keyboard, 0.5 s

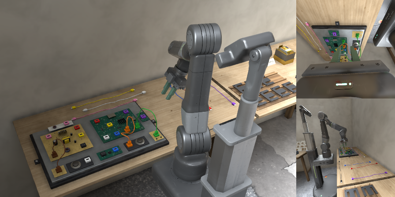R 105 984 1323, -42 90 -10, 50 14 -85, 30. Base. Camera 1206, 1 61 80, 100 -2 0

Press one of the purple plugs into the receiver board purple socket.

> d46 f34 w104 i11 q8 j1
